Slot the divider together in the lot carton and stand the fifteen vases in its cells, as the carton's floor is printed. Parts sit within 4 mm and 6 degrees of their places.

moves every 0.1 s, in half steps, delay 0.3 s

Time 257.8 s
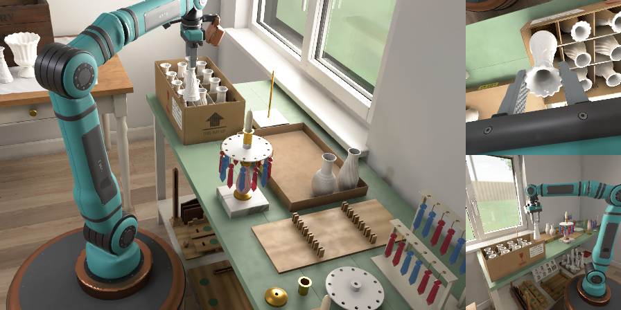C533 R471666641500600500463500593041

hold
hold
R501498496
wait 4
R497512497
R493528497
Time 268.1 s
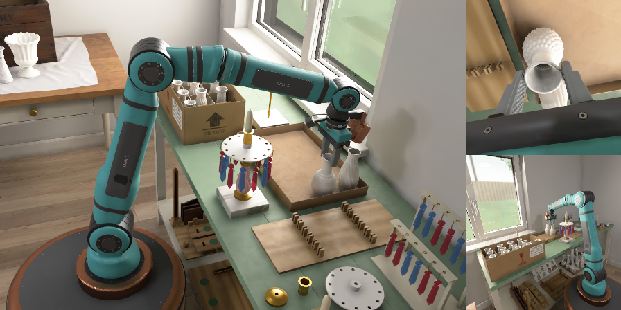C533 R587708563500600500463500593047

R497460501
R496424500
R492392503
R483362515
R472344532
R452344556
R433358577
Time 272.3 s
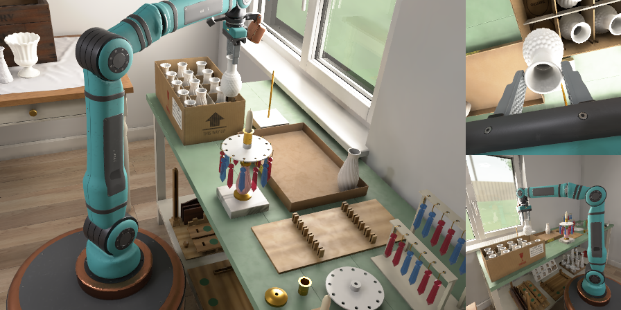C533 R507666655500600500463500593047

R498614499
R499630497
R497632497
R497626497
R497606497
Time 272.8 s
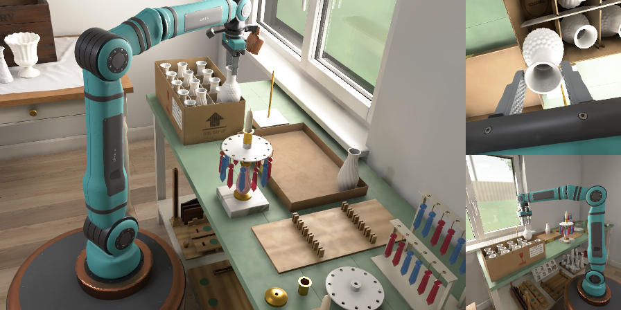C533 R507681656500600500463500593047

R499584497
R499556497
R499534497
R499518497
hold
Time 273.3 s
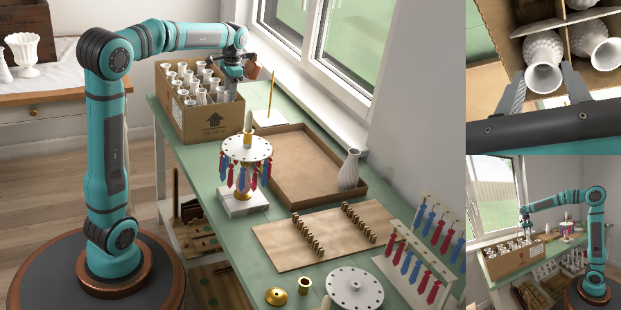C533 R507704656500600500463500593047

R501500498501500498500
hold
hold
hold
R499496497500500500500
hold
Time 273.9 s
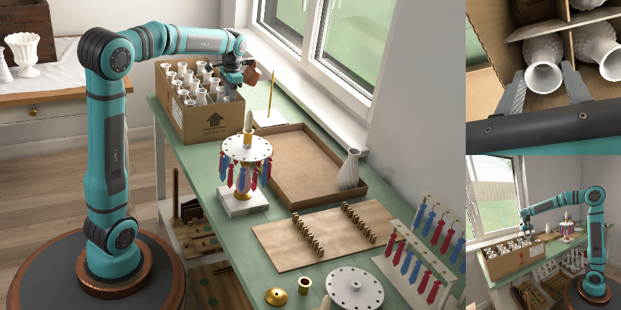C533 R507708655500600500463499593047

hold
hold
R498498499500500500511
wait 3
R499492497
R499476497
R505454493
R520424482
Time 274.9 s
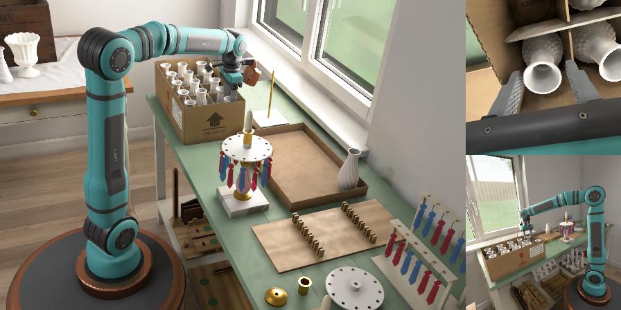C533 R507708656500600500463500593058

R543412463
R573418437
R599440415
R618464399
R627482393
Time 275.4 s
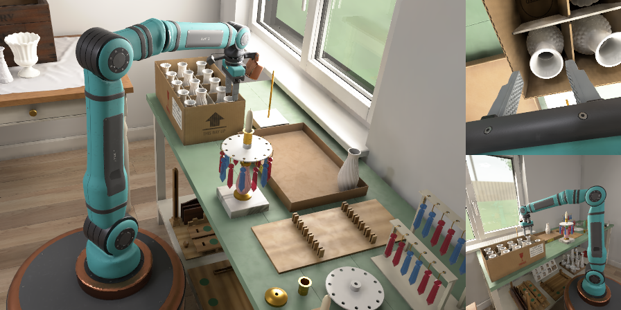C533 R511697653500600501463499593058

R630492390
R630496390498500499506
R630498390
R630498390
R630500390499500497500
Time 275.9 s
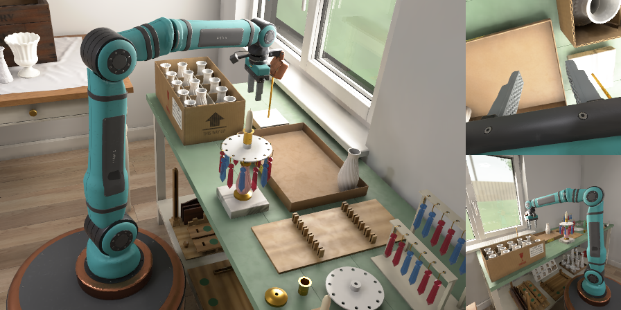C533 R534691634499600501463499593058

R630498390
R630500390
R630498390
R630500390
R630498390
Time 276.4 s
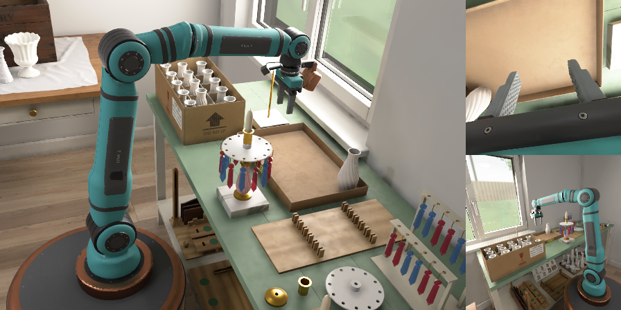C533 R560691613500600501463499593064

R630500390
R629500392
R626500395
R617502402
R601508415
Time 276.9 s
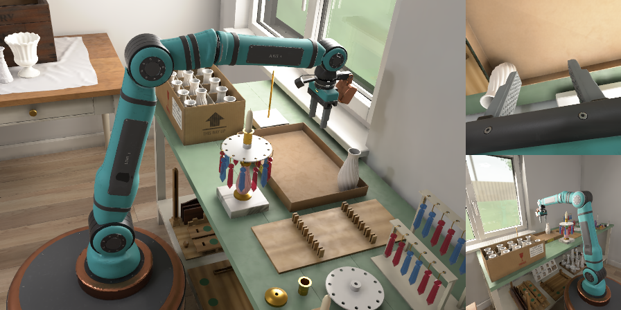C533 R585691591500600501463499593064

R579516432
R552522456
R527522476
R511514489
hold
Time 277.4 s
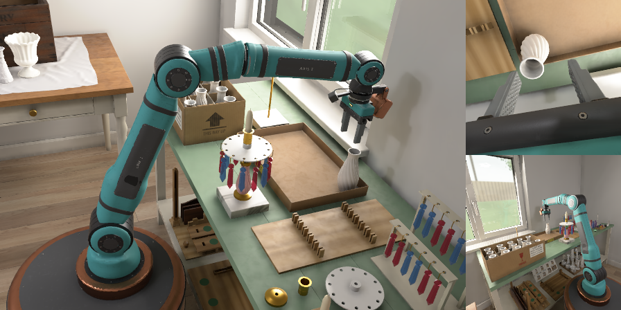C533 R606693574500600501463499593064

hold
hold
R497498501
hold
hold
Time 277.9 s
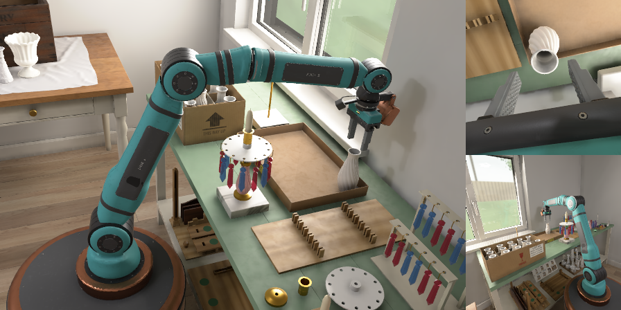C533 R609695572500600500463500593064

R497496503
R496496505
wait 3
R497512501
R497528501
R497548501
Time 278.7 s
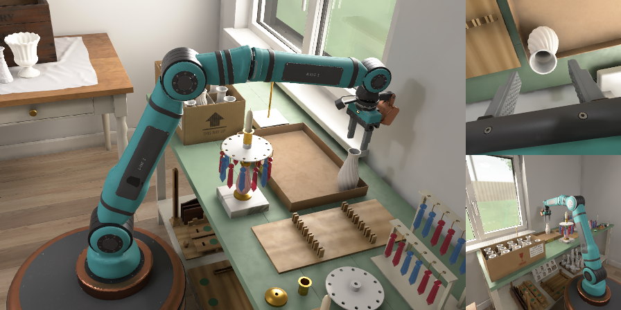C533 R609695572500600500463500593064

R497558501
R497554501
R497542501
R497524501
hold
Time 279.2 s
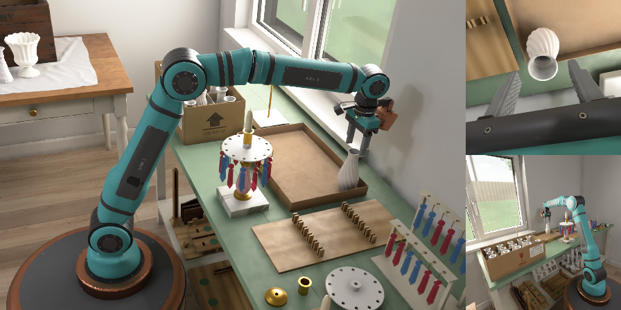C533 R609703572500600500463500593064

hold
R498500499
R498498499500500500460
R498498499500500500460
R497498501500500500460
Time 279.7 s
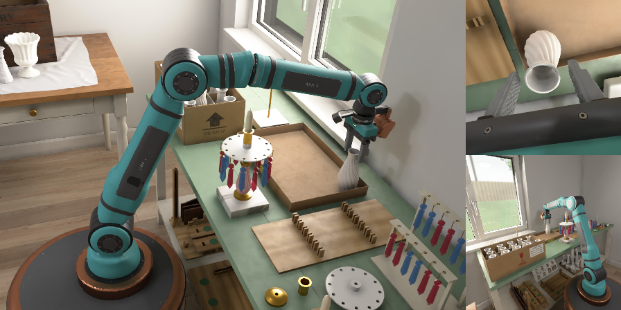C533 R609707572500600500463500593064

R497498501500500500490
R497498501500500500490
R497498501500500500490
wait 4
R497482501
R496462500
R496428500
R492396503
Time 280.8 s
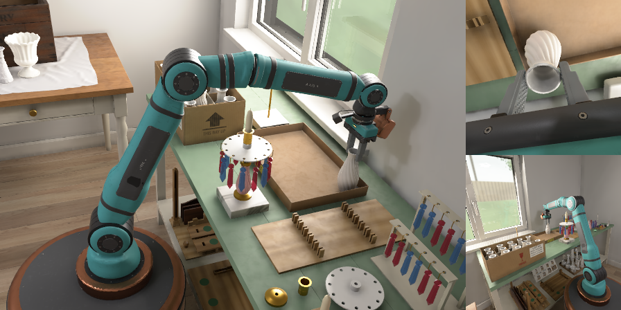C533 R609707572500600500463500593042

R483366510
R467350519
R444348533
R421358548
R398380562
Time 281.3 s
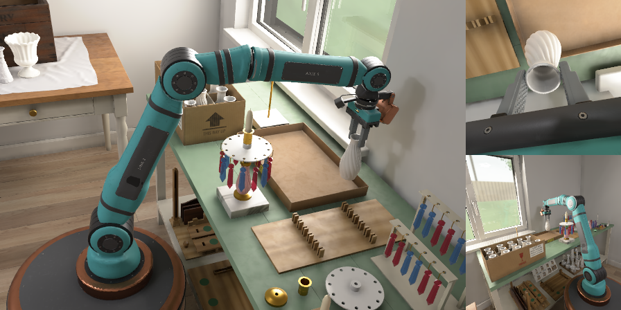C533 R607689574500600500463500593042

R380404573
R367428580
R358448585
R355466588
R354478590
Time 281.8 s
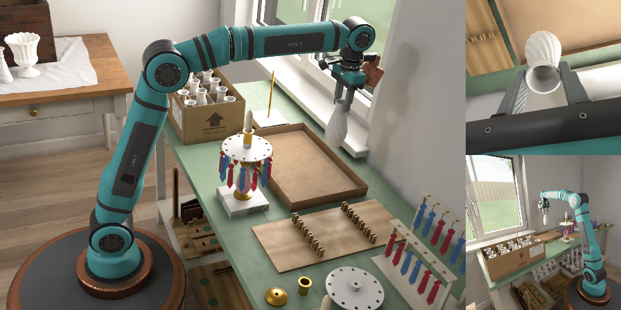C533 R588666585500600500463500593042

R351488591
R351494591
R351496591
R351498591
R351498591
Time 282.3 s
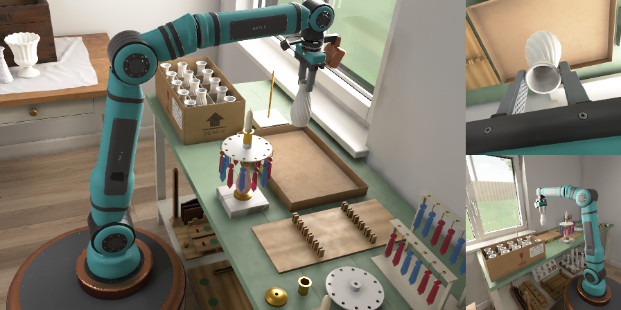C533 R560662603500600500463500593042

R351498591
R351498591
R351498591
R351498591
R351498591
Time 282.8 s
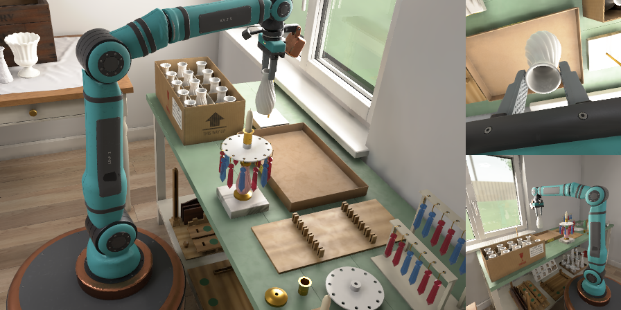C533 R532662621500600500463500593042

R355498588
R358498585
R375502575
R395508564
R426516546
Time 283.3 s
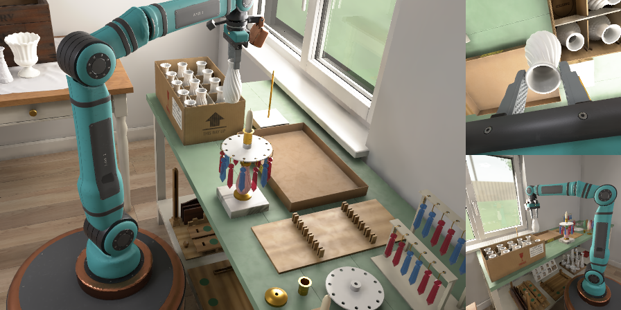C533 R503662638501600500463500593042

R452520528
R475514514
hold
R496500500
hold
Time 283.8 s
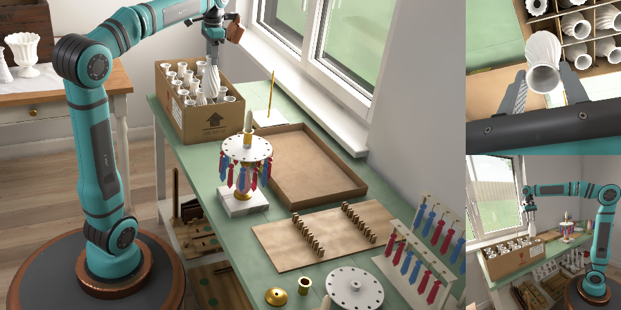C533 R488665648500600500463500593042

hold
hold
hold
R500498496
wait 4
R500514500
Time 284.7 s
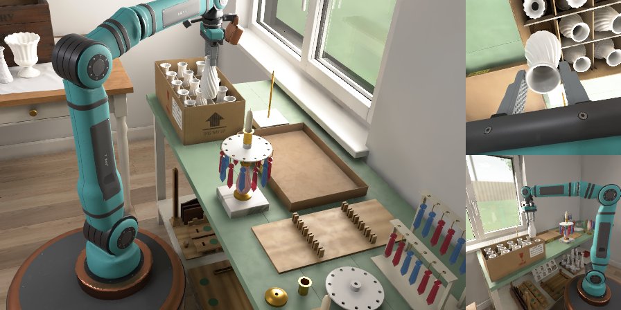C533 R488666648500600500463500593042

R498534499
R498566499
R498590499
R498614499
R498628499
R499632497
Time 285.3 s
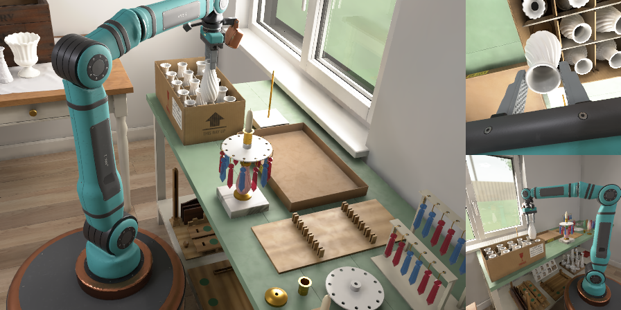C533 R488672648500600500463500593042

R499626497
R499606497
R499584497
R499556497
R499536497
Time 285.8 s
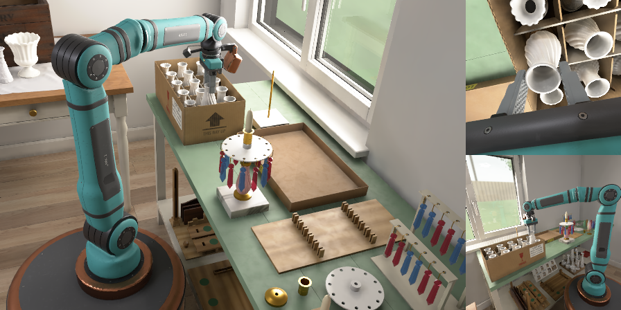C533 R488697648500600500463500593042

hold
R499506497
hold
hold
R498496499
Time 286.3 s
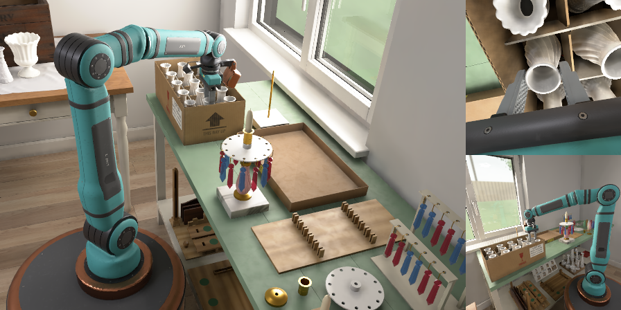C533 R488707648500600500463500593042

hold
hold
hold
R499498497500500500511
hold
hold
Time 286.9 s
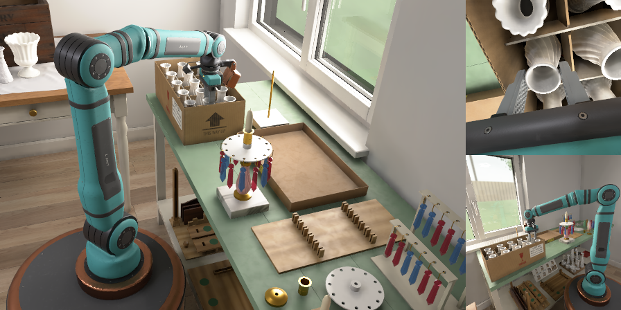C533 R488707648500600500463500593042

hold
R501492498
R501478498
R499452497
R498416499
R497382501
R497354507
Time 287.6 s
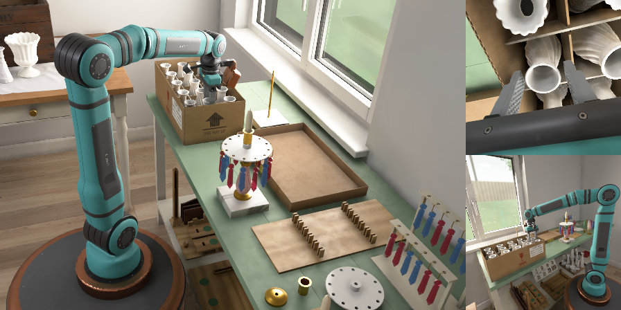C533 R488706648500600500463500593053

R493342517
R487338532
R481352553
R473384584
R467422605
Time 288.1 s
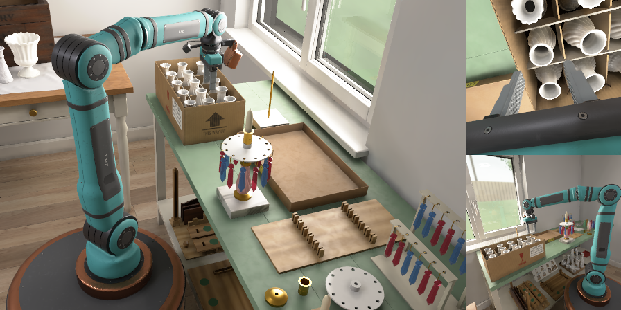C533 R488682650500600500463500593053

R464458611
R467482599500500500527
R475492574
R483498549
R490498526
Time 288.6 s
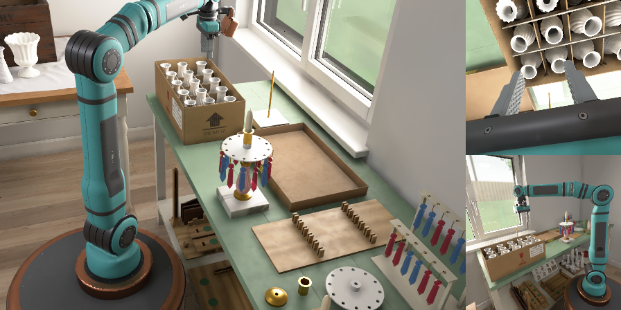C533 R483663667500600500463500593055

hold
hold
hold
hold
hold
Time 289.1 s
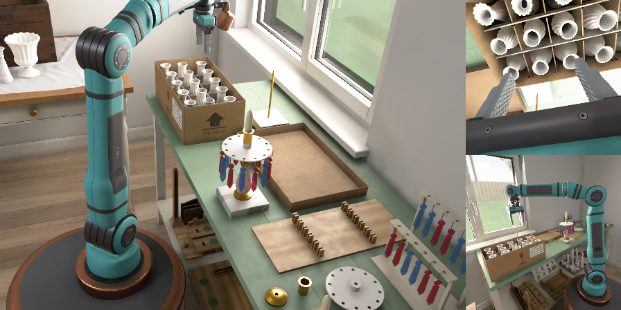C533 R480663675500600500463500593080

hold
hold
hold
R501496496
hold
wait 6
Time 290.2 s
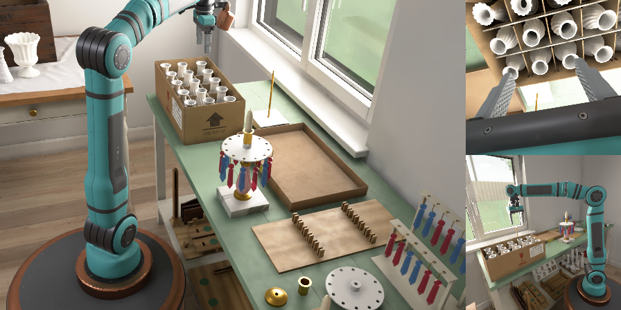C533 R480663675500600500463500593080

hold
hold
hold
hold
hold
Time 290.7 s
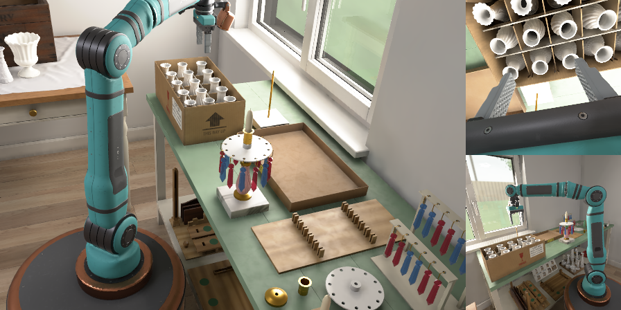C533 R480663675500600500463500593080

done
